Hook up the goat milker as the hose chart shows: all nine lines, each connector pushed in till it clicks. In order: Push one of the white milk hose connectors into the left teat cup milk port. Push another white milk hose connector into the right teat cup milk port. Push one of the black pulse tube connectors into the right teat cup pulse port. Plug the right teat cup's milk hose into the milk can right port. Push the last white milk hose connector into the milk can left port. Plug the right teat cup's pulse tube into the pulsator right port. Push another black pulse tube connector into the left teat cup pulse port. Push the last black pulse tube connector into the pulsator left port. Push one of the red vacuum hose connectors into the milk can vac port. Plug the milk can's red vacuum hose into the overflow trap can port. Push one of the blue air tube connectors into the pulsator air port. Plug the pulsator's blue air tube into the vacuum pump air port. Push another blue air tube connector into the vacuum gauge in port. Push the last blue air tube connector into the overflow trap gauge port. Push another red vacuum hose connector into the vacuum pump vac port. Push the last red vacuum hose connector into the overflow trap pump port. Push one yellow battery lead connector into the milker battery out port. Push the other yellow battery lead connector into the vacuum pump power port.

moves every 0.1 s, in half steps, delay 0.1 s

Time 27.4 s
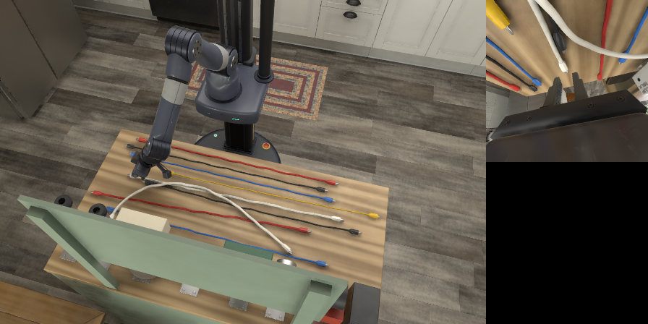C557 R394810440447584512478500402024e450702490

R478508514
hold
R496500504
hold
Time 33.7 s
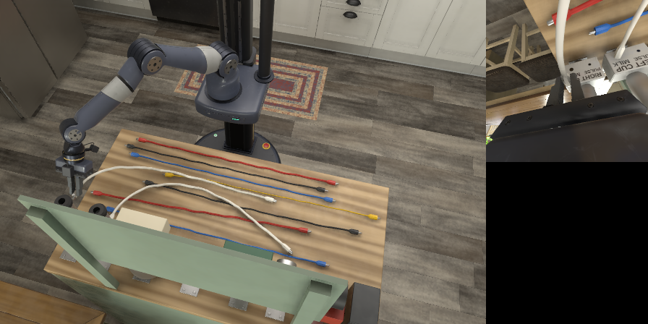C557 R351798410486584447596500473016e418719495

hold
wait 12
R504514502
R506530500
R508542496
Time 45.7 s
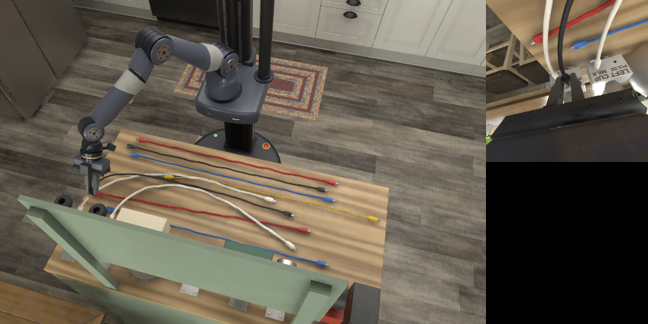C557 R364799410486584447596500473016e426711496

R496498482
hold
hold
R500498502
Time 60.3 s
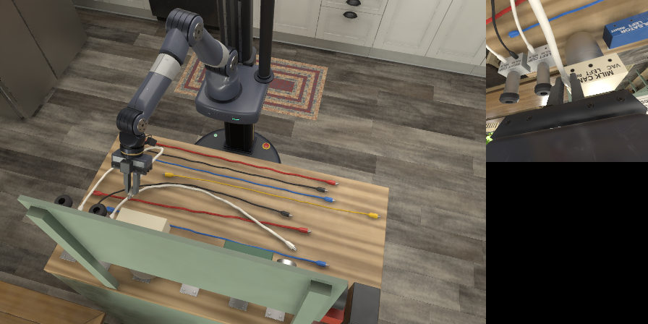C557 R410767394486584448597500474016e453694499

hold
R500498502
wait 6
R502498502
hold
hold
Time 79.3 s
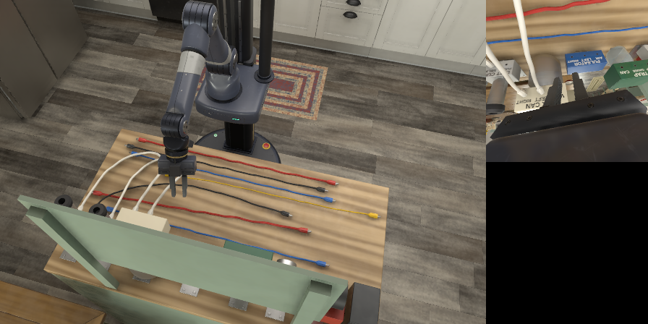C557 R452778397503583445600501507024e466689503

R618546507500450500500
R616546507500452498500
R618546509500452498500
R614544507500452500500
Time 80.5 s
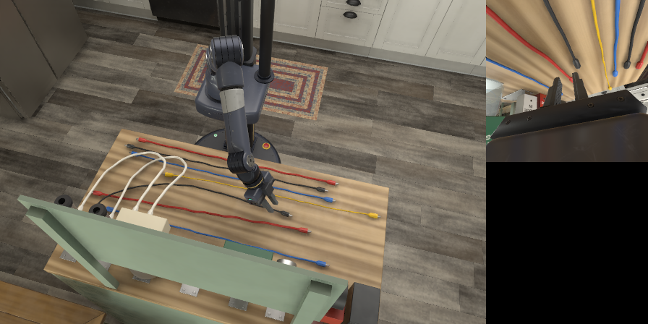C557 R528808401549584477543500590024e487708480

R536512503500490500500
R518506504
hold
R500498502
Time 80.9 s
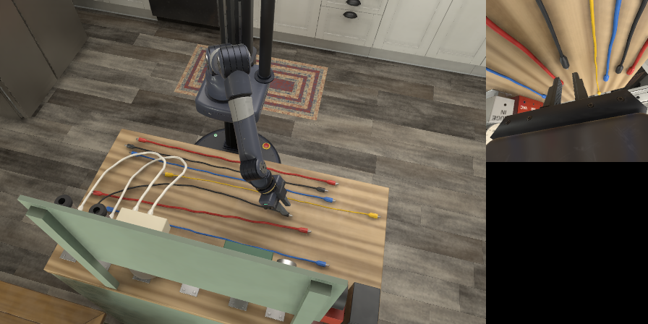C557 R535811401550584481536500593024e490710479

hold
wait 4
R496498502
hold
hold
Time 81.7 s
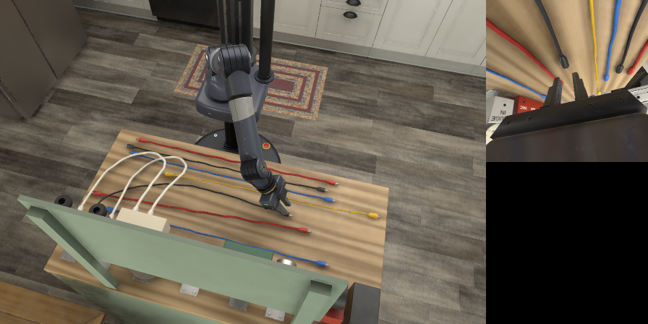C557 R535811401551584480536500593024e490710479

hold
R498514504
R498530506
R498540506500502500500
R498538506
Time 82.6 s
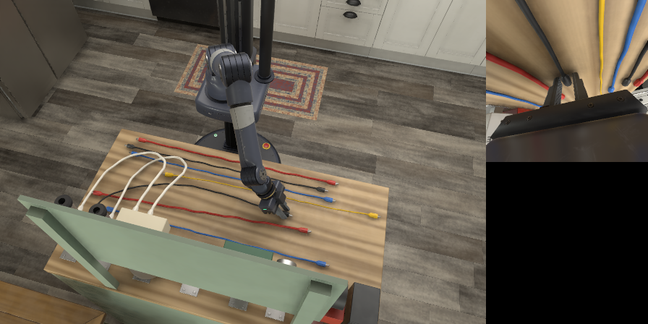C557 R535822402550584480537500593024e491715475

hold
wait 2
R498500502500500500476
hold
hold
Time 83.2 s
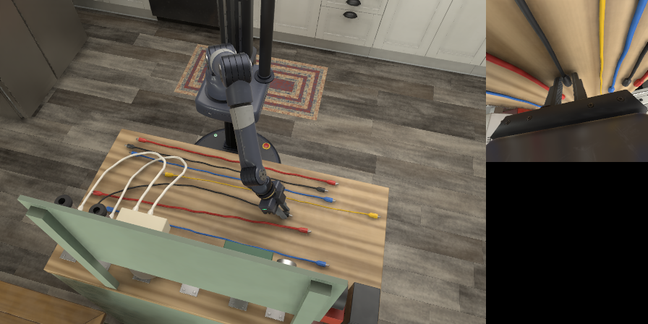C557 R535822402550584480537500593016e491715475

hold
R498486504
R496462504500502500500
R492426502500508500500
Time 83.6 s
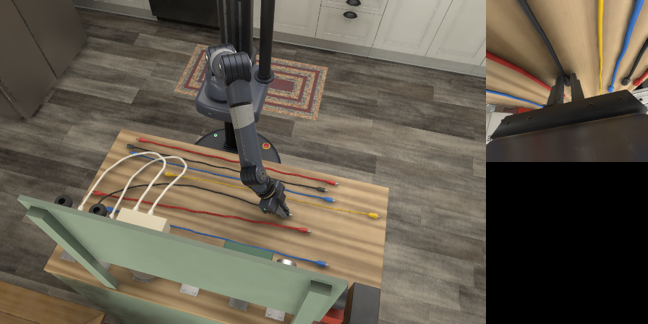C557 R535819402550584480538500593015e491713477

R488398502500518500500
R488382502500524500500
R490376502500528500500
R486380502500530500500
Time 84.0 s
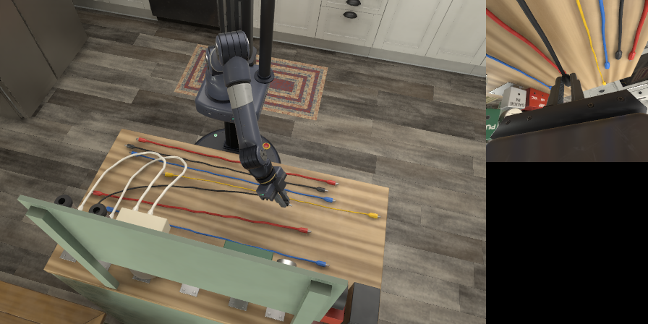C557 R532794402546584471553500585015e488700489

R482378502500530500500
R474378505500530500500
R464382507500530500500
R448392509500530502500
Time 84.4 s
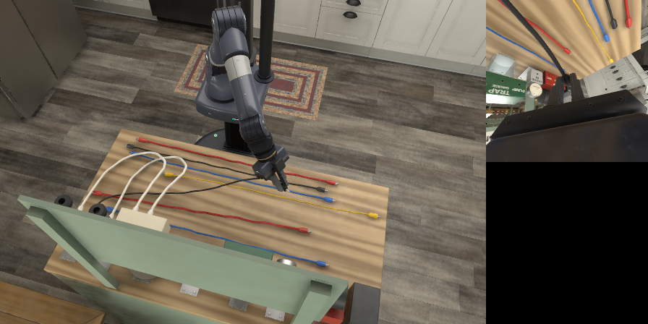C557 R527768402539584461571500571015e485690503

R430398512500532502500
R412414516498532498500
R398434520496530496500
R388454520496530496500
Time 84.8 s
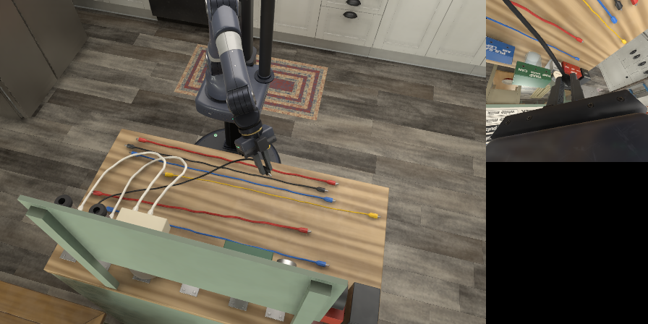C557 R509749405529583452586500552015e479683516

R382472523496530498500
R378494521498532500500
R378514515504532502500
R384540505506532504500
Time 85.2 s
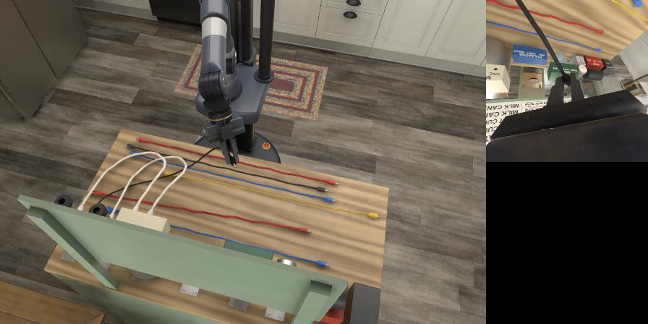C557 R482747409518582446595499530015e474681524

R398566494506532504500
R416586484504530502500
R433598473502530502500
R445608467502532502500
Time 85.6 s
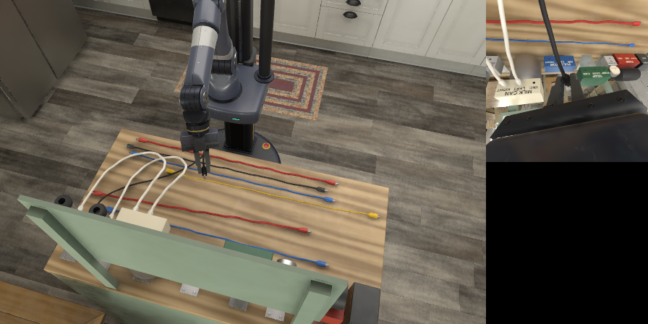C557 R463764406504584446600500507015e471683516

R459612465500532500500
R467612461498530500500
R471610457500530502500
R473594449500526502500
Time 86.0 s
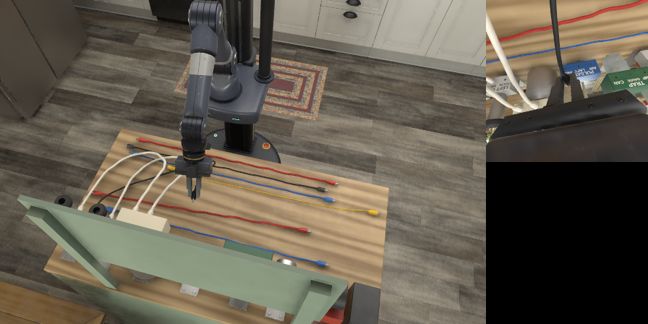C557 R455789397491584447599500484015e469692499

R475564439498518500500
R479534442498512500500
R487514456
R493504476
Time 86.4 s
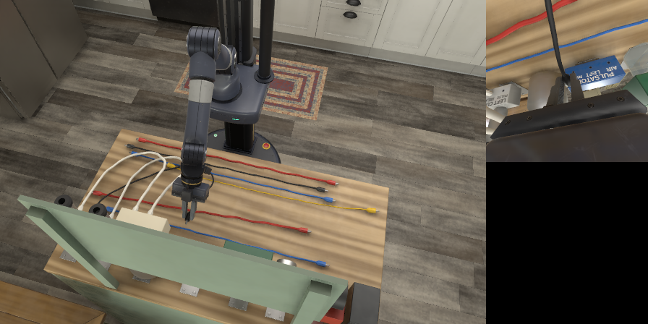C557 R451798385486584448597500474015e467701486

R498500490
hold
hold
hold
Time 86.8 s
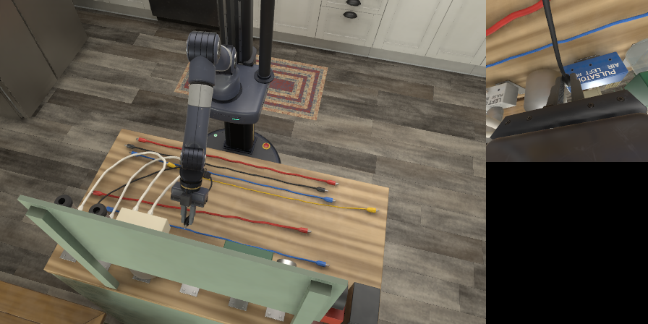C557 R451798383486584447597500474015e467702485

hold
hold
hold
hold
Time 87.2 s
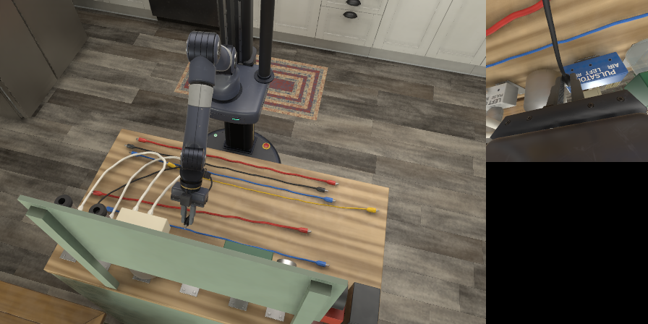C557 R451799383486584447597500474015e467702485

hold
hold
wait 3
R504512502
R506528500
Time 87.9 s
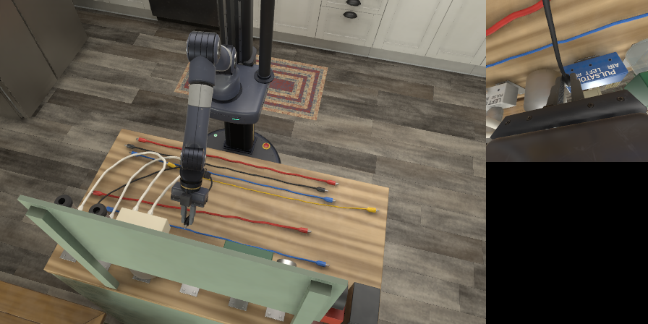C557 R451799383486584447597500474015e467703485

R508542496
R508546494
R506540492
R504530488
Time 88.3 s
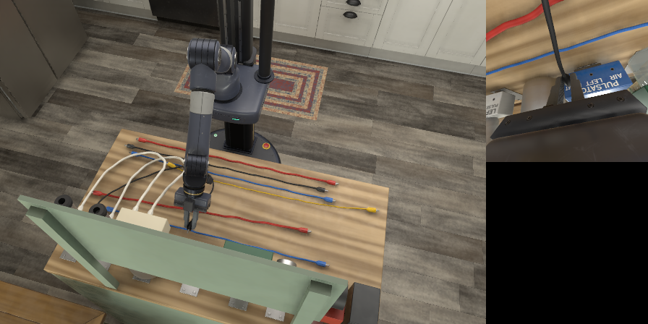C557 R453808382486584447597500474015e468707480

R500518486
R498508488
R496502488
R496498486
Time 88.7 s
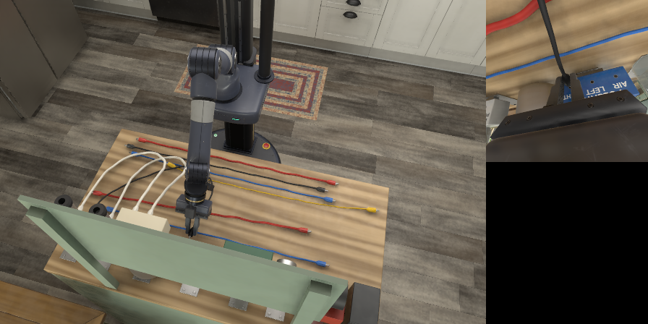C557 R453812379486584447597500474015e467711477

R494498486
R494496486
R496496486
R496498482
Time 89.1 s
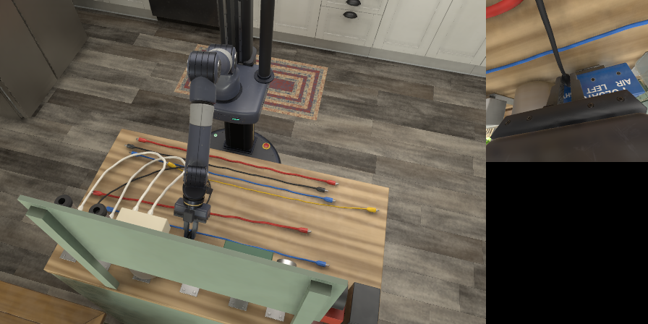C557 R451812376486584448597500474015e467713475

R496498480496500500500
R496498478494498500500
R496496480498498500500
R498496488504500498500
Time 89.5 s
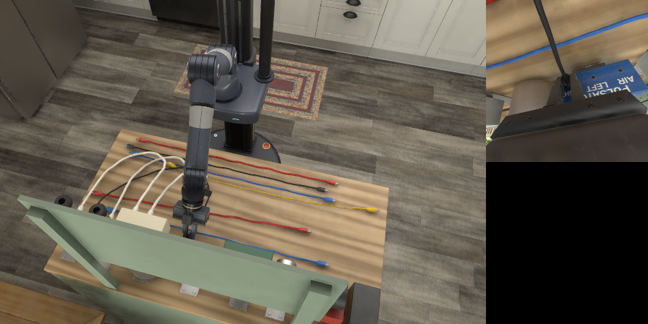C557 R451812373486584448597500474015e466715474

R500498492500500500500
R502498498492498502500
hold
hold
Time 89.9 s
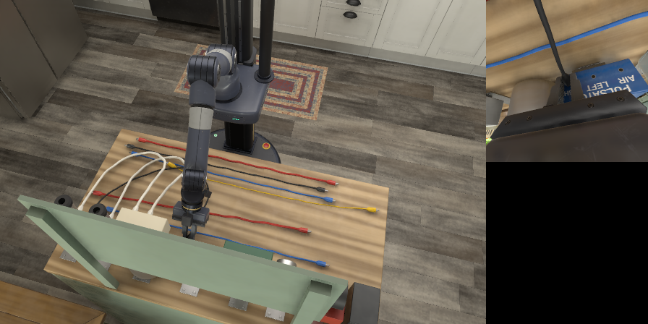C557 R451812373486584448597500474015e467715474

hold
R500498502500500500500
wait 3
R500498502500500500510
R500498502500500500509
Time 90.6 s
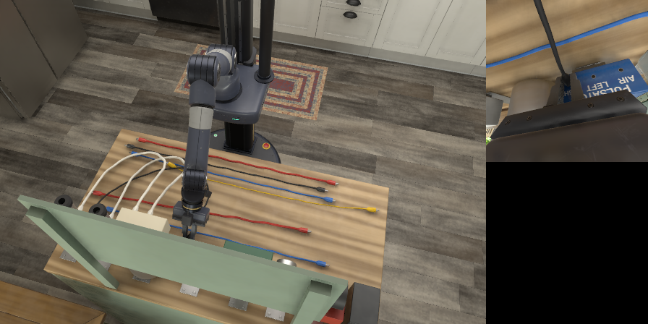C557 R451812373485584448597501474016e467715474

hold
hold
R500492508498500500500
R506474522
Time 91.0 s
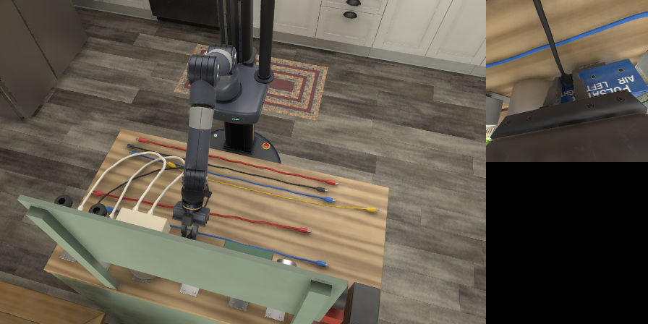C557 R451812373485584448597501474024e467714474

R507448536498502500500
R501418546500508500500
R493400552500516500500
R485394556500528498500
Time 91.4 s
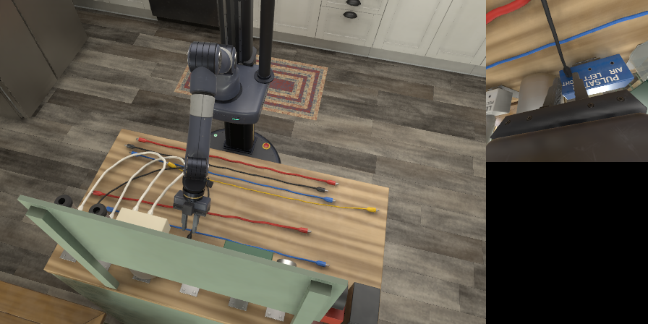C557 R452799381483584448595500470024e469702485

R475398563500538500500
R462410573502542500500
R450428585502542500500
R434456595500542500500
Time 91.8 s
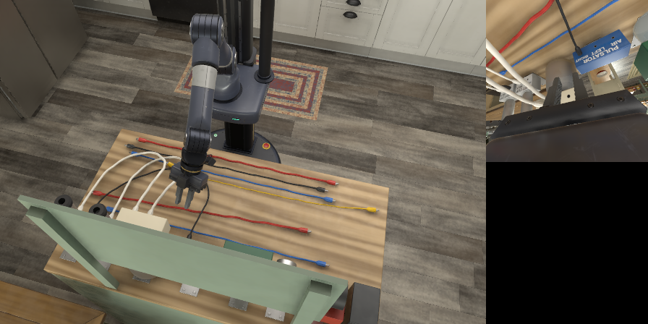C557 R445778395470584454584500445024e470690501

R428484600500542500500
R424506600500544500500
R424520598502544502500
R424530596502542502500
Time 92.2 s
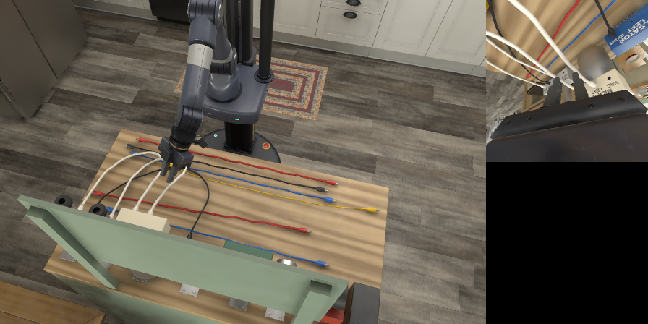C557 R430776417458584465562499422024e468685511

R426542594500542500500
R432554588500542500500
R432564588502542502500
R434564585502542502500
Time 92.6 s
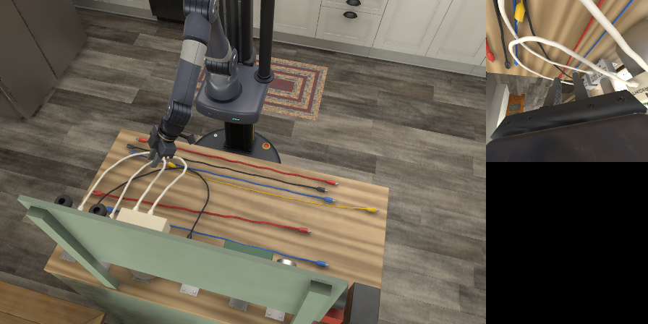C557 R414786436449584481535500406024e463685512

R434558583500542500500
R432552588500540500500
R432550590500540500500
R432548590500542502500
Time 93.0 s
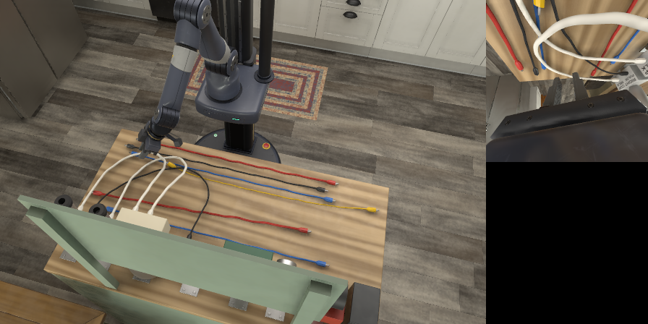C557 R399799455446584498504500400024e455688509

R436546585500538502500
R444538573500532500500
R455530557502524500500
R471522539502514500500
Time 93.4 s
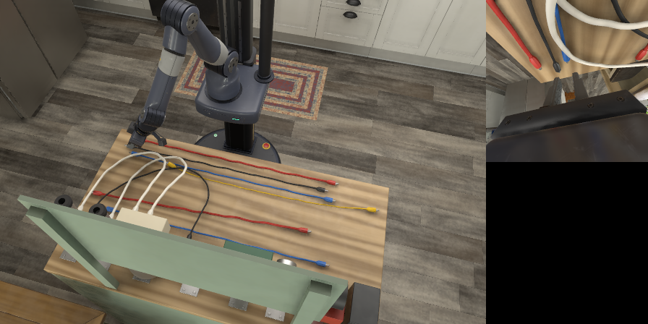C557 R386808473447584512477500403024e446692507

R483512524500506502500
R492504512
R498500506500500500500
hold
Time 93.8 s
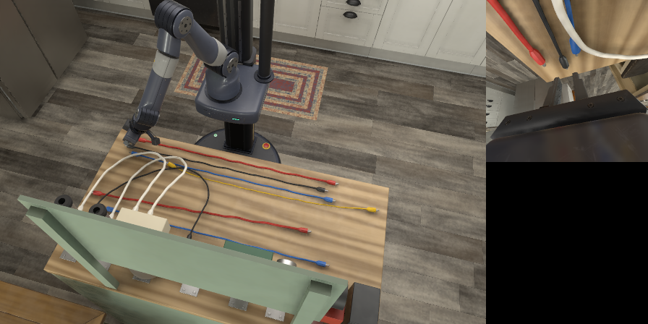C557 R383811477447584515473500404024e444693507

hold
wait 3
R502500500
hold
R500500500
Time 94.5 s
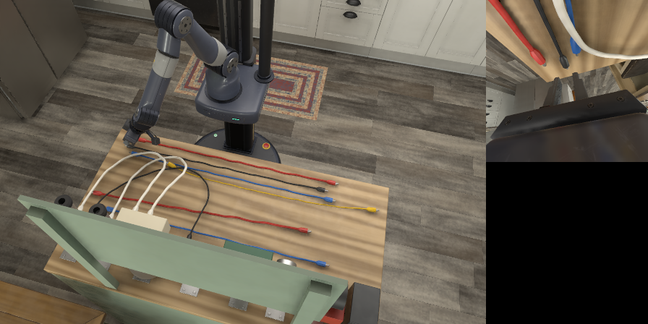C557 R383811477448584515473500404024e444693507

hold
hold
R500516500
R498532500500498500500
R498542500
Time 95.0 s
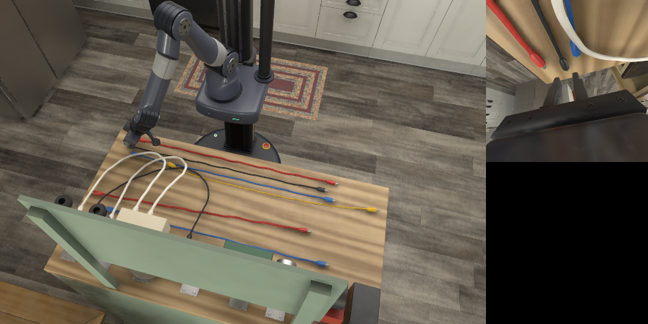C557 R382815477448584515474500404024e442695505

R500540500500498500500
R500532500
R500518502
R500508502
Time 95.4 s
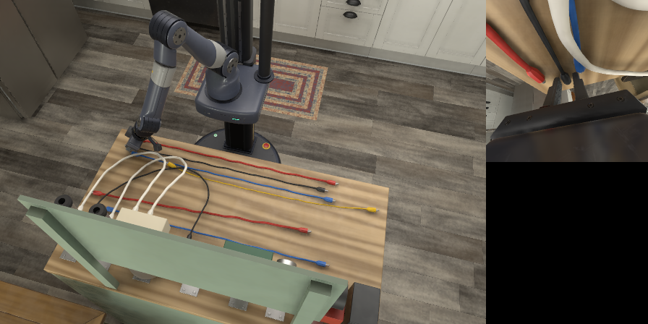C557 R382822476447584514474500403024e439698501

hold
R500502500
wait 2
R500502500500500500476
hold
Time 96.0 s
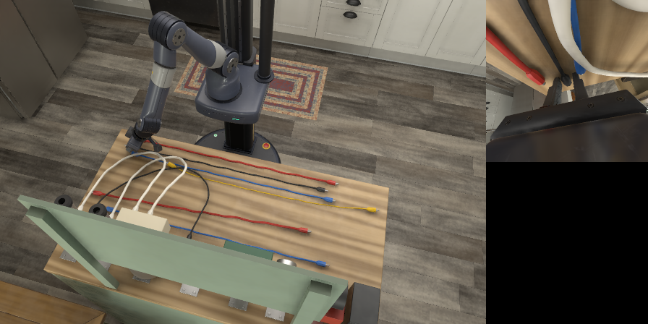C557 R382822477447584514474500403024e439699501

hold
hold
R502502506
hold
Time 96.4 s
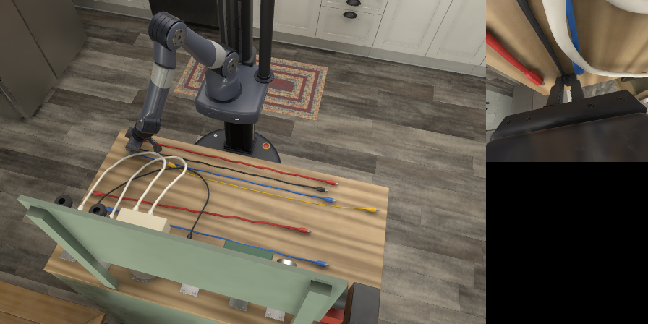C557 R382822476447584514474500403016e439699501

R502488502
R504464498
R504436490500488500500
R506416482500470500500
